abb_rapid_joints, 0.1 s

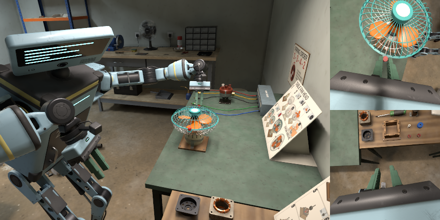R joints 144 69 -96 134 -91 82 56, 440 -269 1040, 42 8 -91, 17 -99 -1, 27. L joints 106 51 -57 55 -80 99 -77, 610 422 971, 6 -50 -87, -99 -13 0, 13. Torso joints 391. Base. Camera 783 -693 1467, -29 86 -43, 95 30 -4
T_ROB_R: MoveAbsJ [143.9,68.8,-96.1,133.9,-91.3,81.8,56.2], vmax, fine, tool0;
T_ROB_R: g_MoveTo 27.0;
T_ROB_L: MoveAbsJ [105.6,50.6,-57.2,54.8,-80.1,98.5,-77.2], vmax, fine, tool0;
T_ROB_L: g_MoveTo 13.2;
Set_torso [391.5];
Set_base [0.0,0.0,0.0];

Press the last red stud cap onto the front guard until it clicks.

T_ROB_R: MoveAbsJ [143.8,68.8,-96.2,133.9,-91.4,81.8,56.2], vmax, fine, tool0;
T_ROB_L: MoveAbsJ [106.0,50.5,-57.2,54.5,-80.1,98.9,-77.1], vmax, fine, tool0;
T_ROB_L: g_MoveTo 27.2;
Set_base [0.3,0.2,0.0];
